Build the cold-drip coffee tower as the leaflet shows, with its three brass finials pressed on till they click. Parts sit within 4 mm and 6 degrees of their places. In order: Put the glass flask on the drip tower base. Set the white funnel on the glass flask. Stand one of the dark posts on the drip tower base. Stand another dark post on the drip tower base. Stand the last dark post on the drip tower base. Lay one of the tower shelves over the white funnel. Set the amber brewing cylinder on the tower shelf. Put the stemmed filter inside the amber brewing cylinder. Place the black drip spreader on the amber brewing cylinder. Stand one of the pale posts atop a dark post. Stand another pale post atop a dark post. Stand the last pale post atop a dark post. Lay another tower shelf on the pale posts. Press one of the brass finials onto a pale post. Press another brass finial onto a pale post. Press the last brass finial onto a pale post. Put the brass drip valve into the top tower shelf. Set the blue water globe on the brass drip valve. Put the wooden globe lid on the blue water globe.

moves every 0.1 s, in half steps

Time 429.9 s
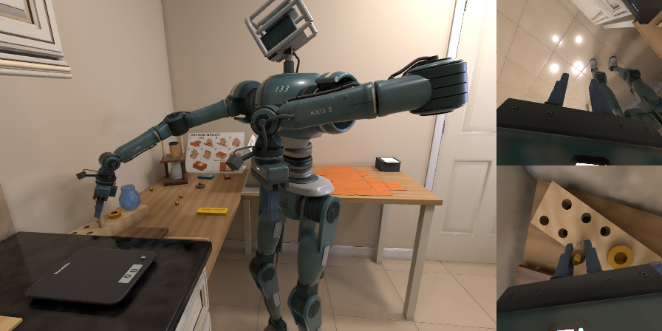C515 R353611474468594488463500593019e426531522 L511570385500600500472500596037e582502365

R500476500
R500448500
R498418501
R501402502
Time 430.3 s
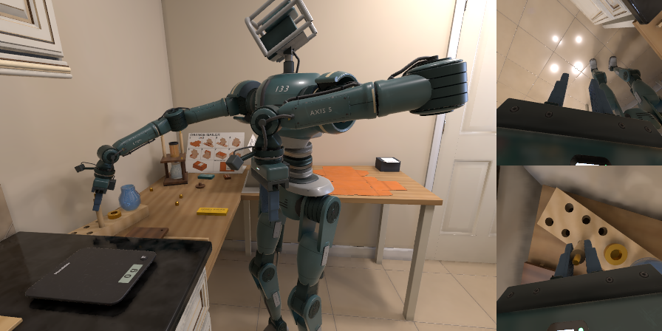C515 R352602474468594488463500593019e424525527 L511570385500600500472500596037e582502365

R503392501500494500500e489436536
R505390507500490500500
R507394521499486498500
R511400538499486498500
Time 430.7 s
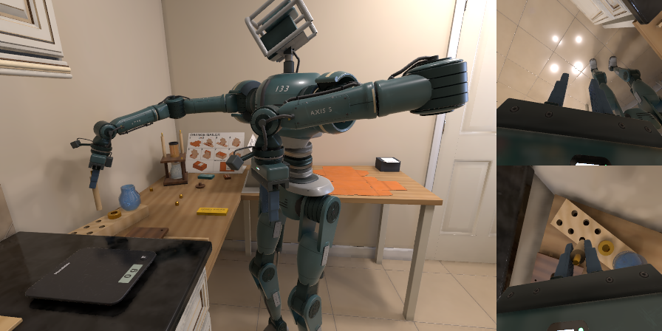C515 R353580476469594485458500591019e423512536 L511570385500600500472500596037e582501365

R519416561500486500500
R524436581500486500500
R529460596500486500500
R530478604500486500500
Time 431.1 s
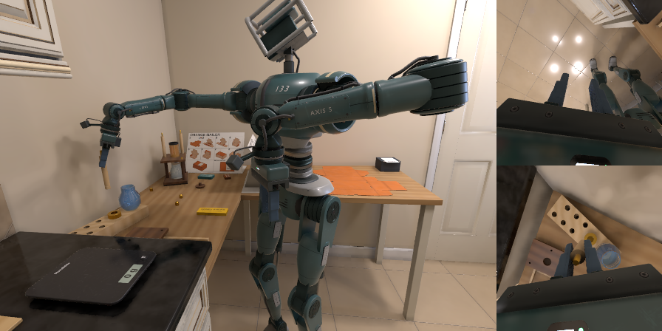C515 R358566491470594482449500586019e426507555 L511570385500600500472500596037e582501365

R533490605500486500500
R533492605499486498500
R533494605501486497500
R531494606502486499500
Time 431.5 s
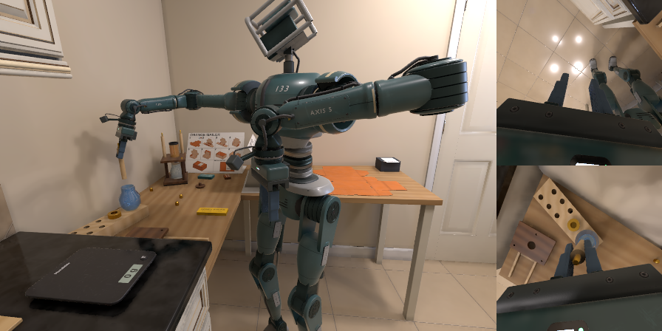C515 R365564513473594479441500580019e435508575 L511570385500600500472500596037e582501365

R531492606500486500500
R531492606500486500500
R531492606500486500500
R533494605500486500500
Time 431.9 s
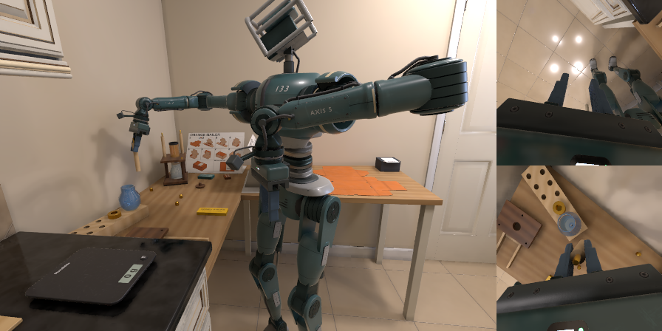C515 R371562535475594477433500574019e448510590 L511570385500600500472500596037e582501365

R533494605500486500500
R533494605500486500500e559516541
R531492606500486500500e554518534
R531494608500486500500e553520530
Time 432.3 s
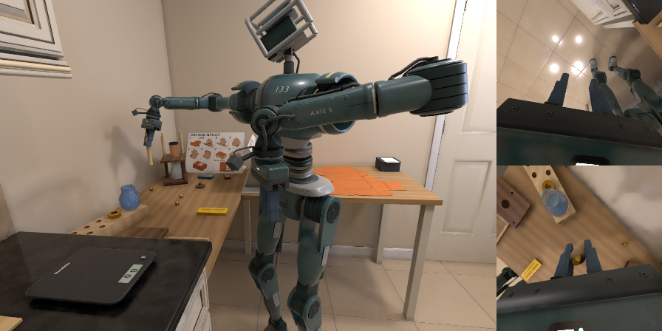C515 R378560558477594474426500567019e460513599 L511570385500600500472500596037e582502365

R531492606502486499500
R533494607502486499500
R533492605500486500500
R533494607500486500500
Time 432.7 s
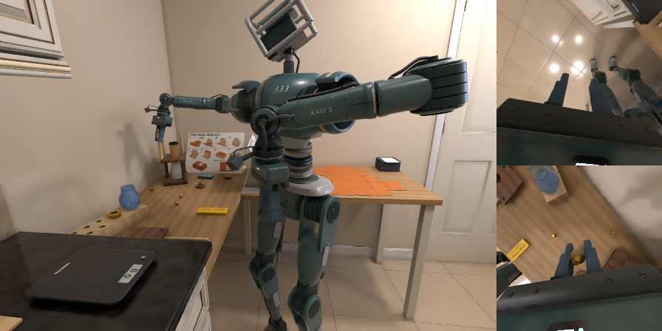C515 R385559580480594472419500559019e470516604 L511570385500600500472500596037e582502365

R533494605500486500500e522510509
R531494606502486499500e517510505
R531492606500486500500
R531494608500486500500
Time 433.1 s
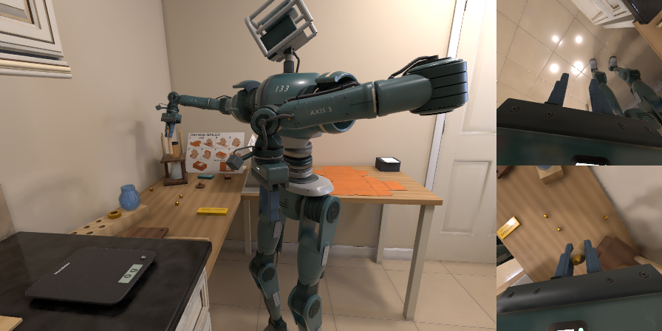C515 R391557602483594470414500551019e474517605 L511570385500600500472500596037e582501365

R533498605502486499500
R529502602503486501500
R525514591503488501500
R522526575500490500500
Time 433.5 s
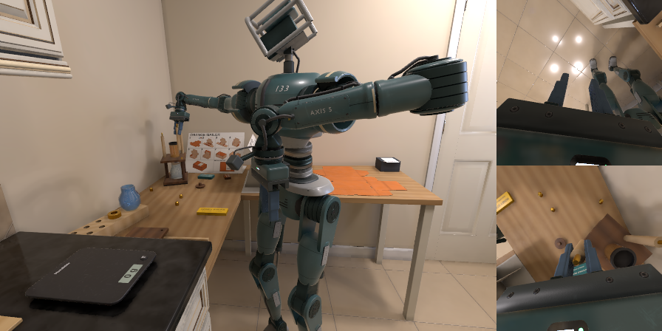C515 R398558623485594469409500542019e471515604 L511570385500600500472500596037e582501365

R513534548
R505534526
R501522510
hold
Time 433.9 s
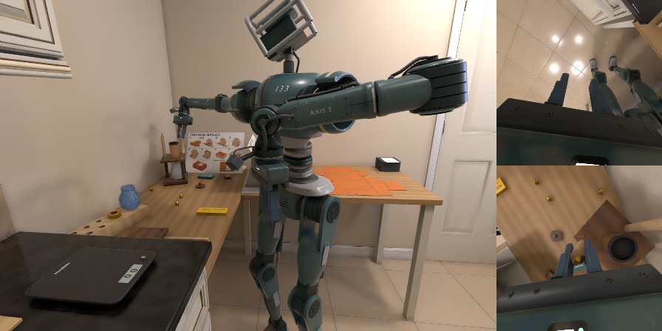C515 R400564630487594468408501540019e468515603 L511570385500600500472500596037e582501365

hold
hold
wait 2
R499502496
R497506492
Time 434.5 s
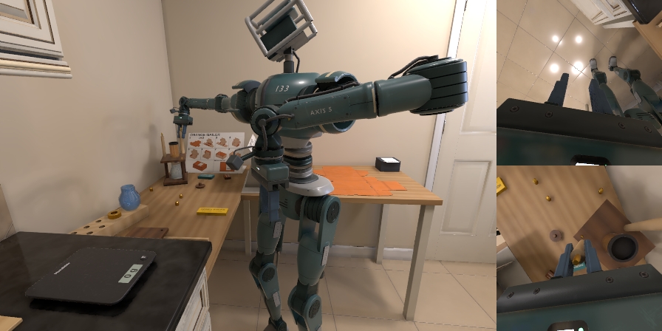C515 R400564630487594468408501540019e468515603 L511570385500600500472500596037e582501365

R495506493502500499500
R495506493e502510499
R497506492
R497506492
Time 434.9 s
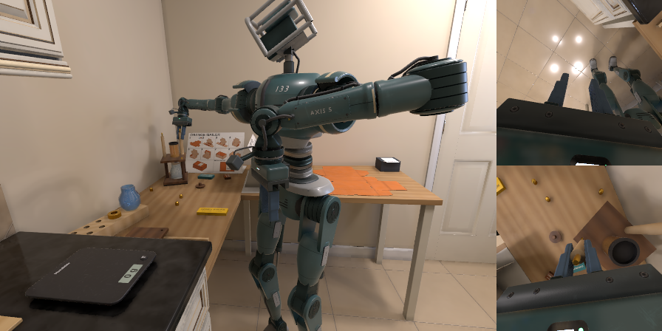C515 R399565628487594469408500540019e468516603 L511570385500600500472500596037e582502365

R497506492
R497508492
R497508492503500501500
R495506493
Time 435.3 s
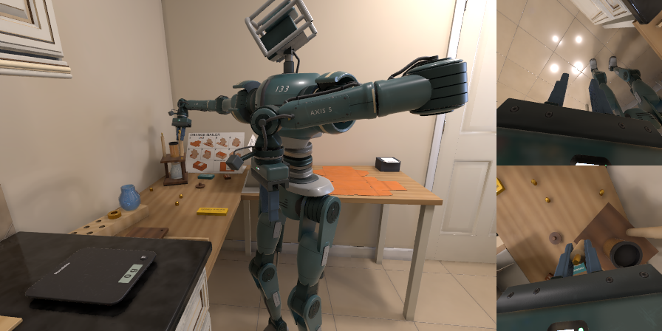C515 R398567627487594470408500540019e470517604 L511570385500600500472500596037e582502365

R496506495
R498508494
R499508496
R499508498
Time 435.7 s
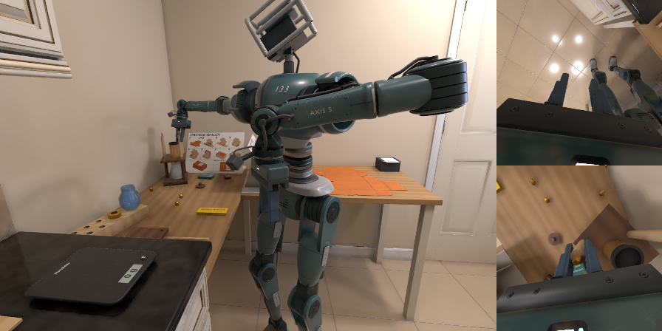C515 R398569626487595470408500540019e470517604 L511570385500600500472500596037e582502365

R498510501
R500510500
R500510500
R500510500
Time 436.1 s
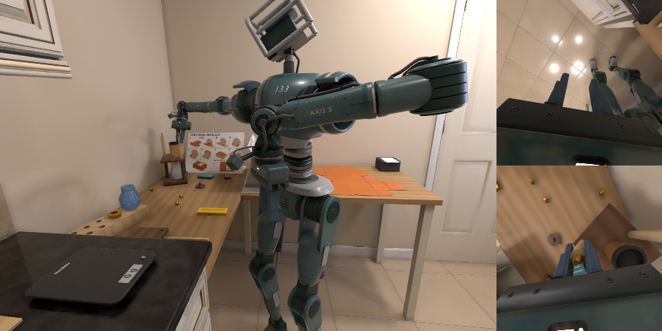C515 R398571626487595470408500540019e470518604 L511570385500600500472500596037e582502365

R500512500
R500510500
R500506500
R500500500
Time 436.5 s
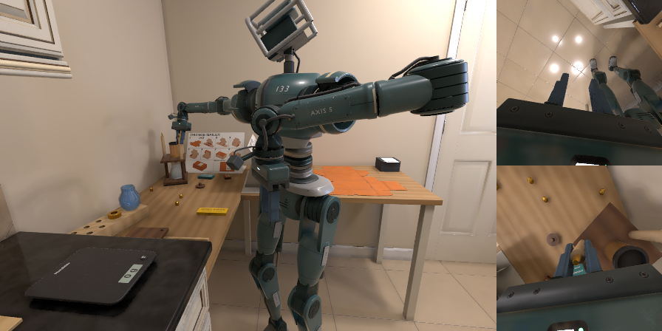C515 R398572626486594470408499540019e470518604 L511570385500600500472500596037e582502365

hold
hold
R500500500
hold
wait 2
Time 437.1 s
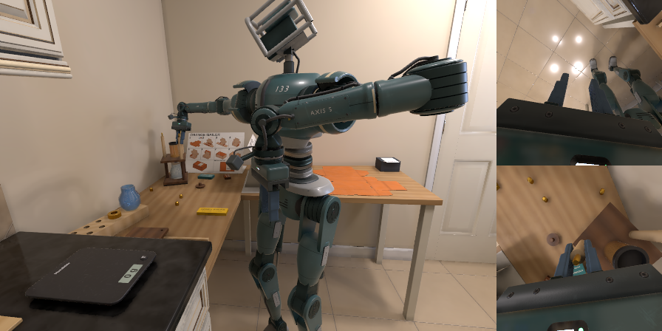C515 R398572626487595470408500540019e470518604 L511570385500600500472500596037e582502365

hold
R500500500500500500518
hold
hold
hold
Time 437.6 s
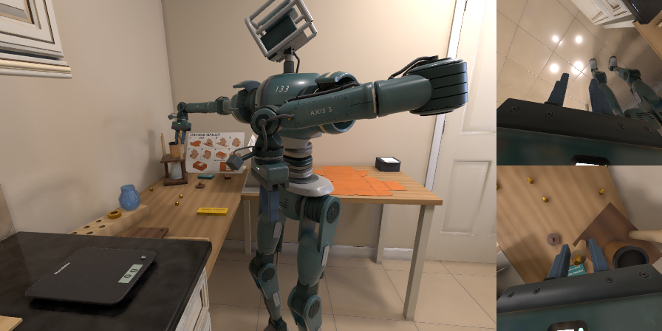C515 R398572626487595470408500540037e470518604 L511570385500600500472500596037e582502365

hold
hold
R500488500
R501464502
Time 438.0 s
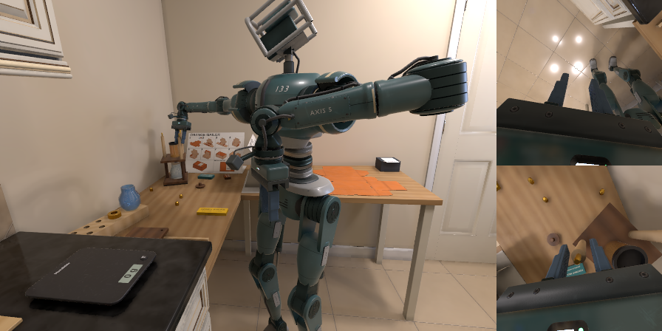C515 R398570626487595470408500540037e470518604 L511570385500600500472500596037e582502365

R501436502
R502412499
R502404487501498497524
R504412469503496497500e501486502
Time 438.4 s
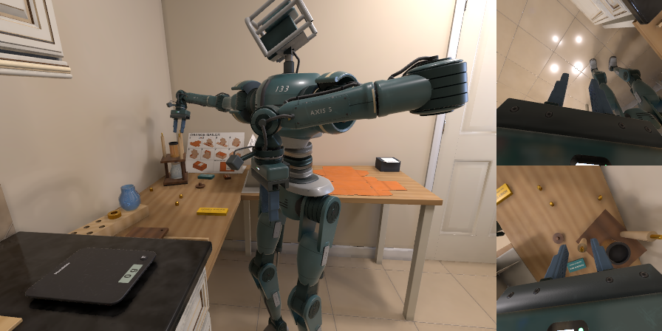C515 R398552624487595471408500539044e469513604 L511570385500600500472500596037e582502365

R504442444508496497500e518502509
R507484417509496497500e539512514
R509518399509496495500e541516513
R510536395507496495500e533518510
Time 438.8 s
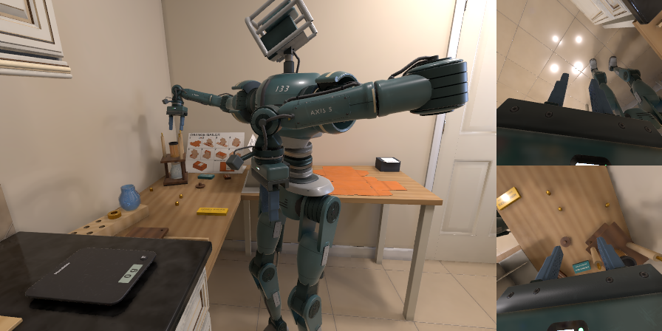C515 R399550607490597477407500537061e475515606 L511570385500600500472500596037e582501365

R508544396507494495500
R508544397507494495500
R508544397508494497500
R508544397506496498500
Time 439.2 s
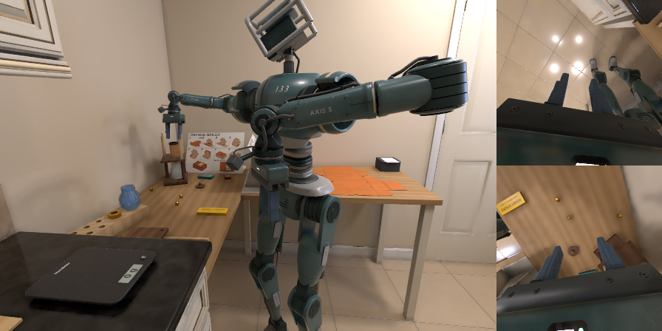C515 R401559586493598482405499533061e478516607 L511570385500600500472500596037e582502365

R507544398508496497500e481500494
R507544398507496495500
R507542398508494497500
R507542400508494497500
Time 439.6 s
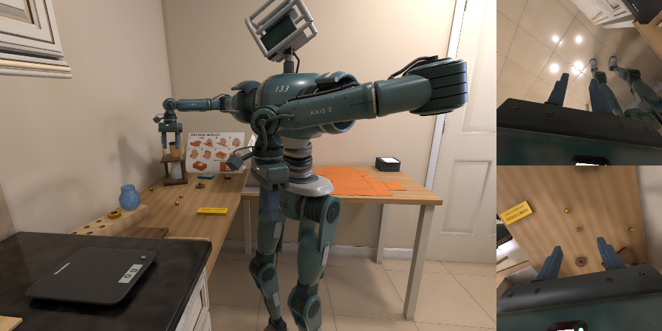C515 R403568564496599488404500529061e473515605 L511570385500600500472500596037e582502365

R507542400508494497500
R507542398508496497500
R507542398508496497500
R507542398509494497500
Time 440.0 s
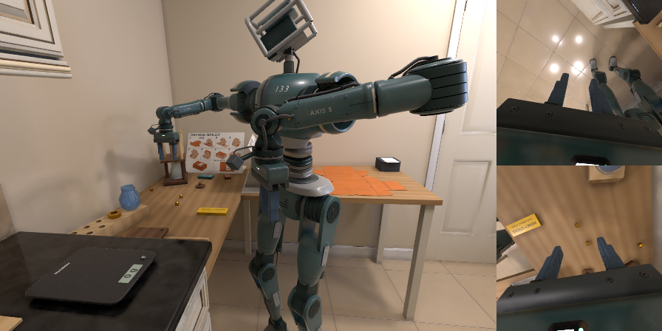C515 R404577543499600494403500526061e461512599 L511570385500600500472500596037e582502365

R507542398508494497500
R507542400508496499500
R507542400508496499500
R507540400508494497500e423500421
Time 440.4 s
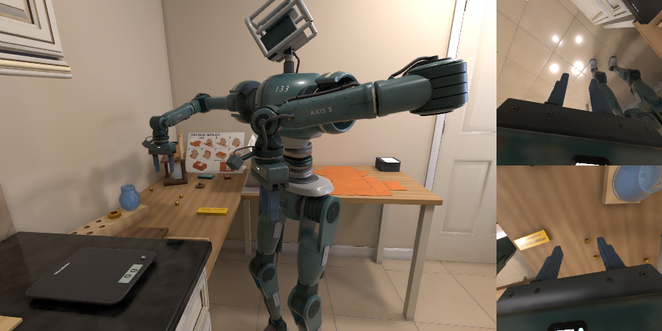C515 R406586522500600500403500523061e445512587 L511570385500600500472500596037e582502365

R507540398508494497500e426498411
R505540399508494499500
R505542401510496499500
R507542400510496499500
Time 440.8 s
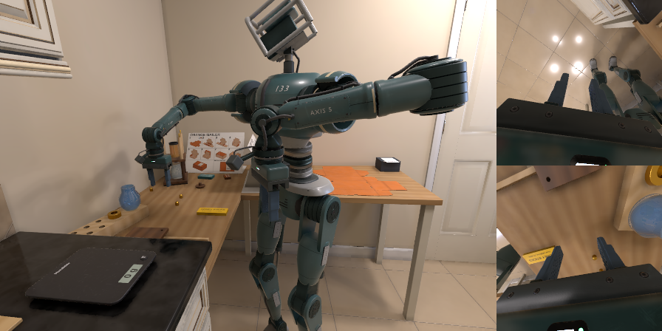C515 R407595501502600507402500519061e431513567 L511570385500600500472500596037e582501365

R507540400508494499500
R507540400506494500500
R507542398508496497500
R507542398508496497500
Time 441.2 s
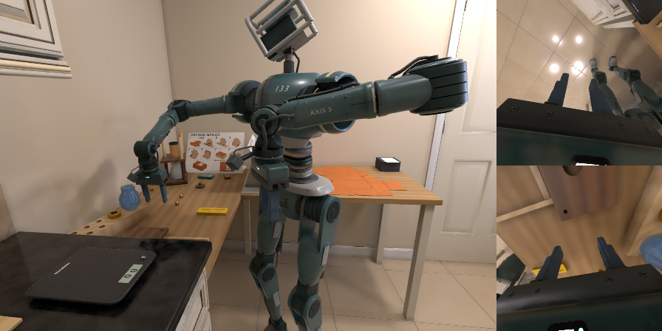C515 R408604480503599513401501515061e424518543 L511570385500600500472500596037e582501365

R507544400508494499500e498526380
R508548402508494499500
R506550413508494499500
R505556428506496500500
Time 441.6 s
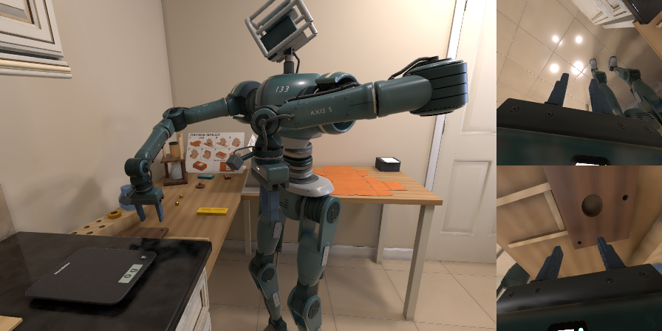C515 R410614461503598520401501511061e425525518 L511570385500600500472500596037e582502365

R502554451
R501546472
R500532489500500500500
hold
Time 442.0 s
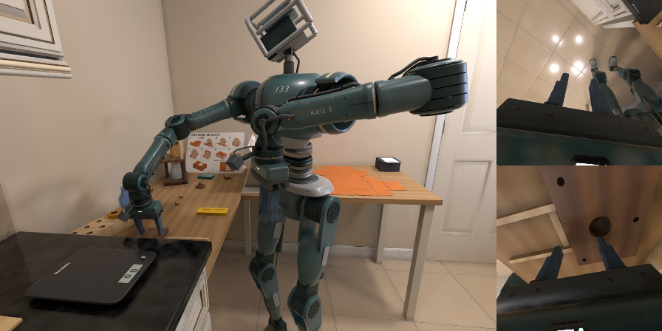C515 R410622456503598521401501511061e430532507 L511570385500600500472500596037e582502365

hold
hold
hold
R498514494501498502500
R496528489
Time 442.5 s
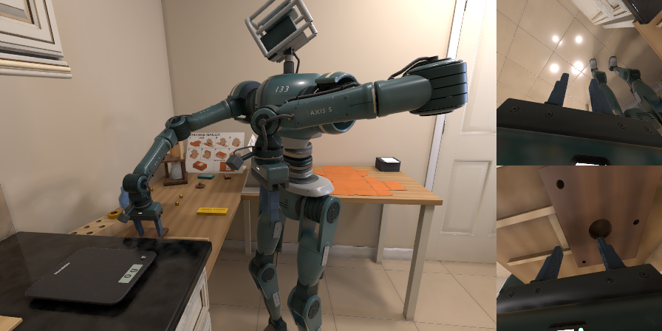C515 R410624455502598521401500510061e431533506 L511570385500600500472500596037e582502365

R497540491501498502500
R499540496
R500536500
R500526500
